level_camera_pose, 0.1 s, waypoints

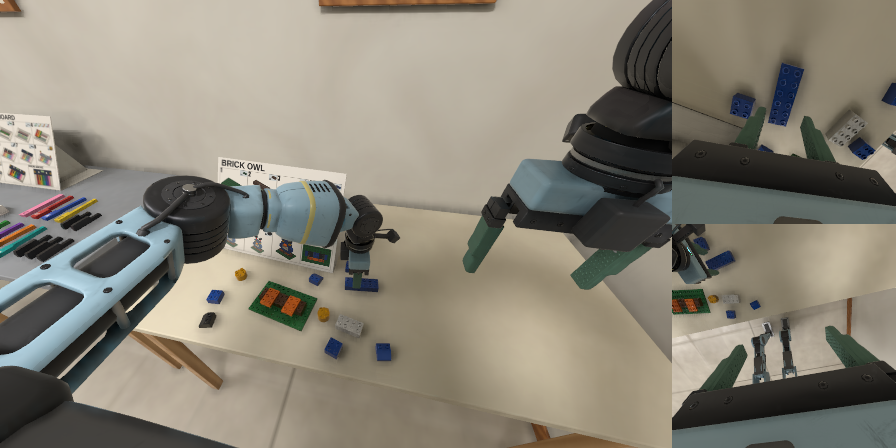R 222 209 164, 0 100 0, 98 0 -19, 110. L 56 509 377, 0 100 0, -5 0 -100, 50. Base. Camera 568, 0 65 76, 100 0 0
R556552291500600500598500481110 L514627344500600500495500400050 B500500500

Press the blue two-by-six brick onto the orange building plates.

L518628345500600501496501400050
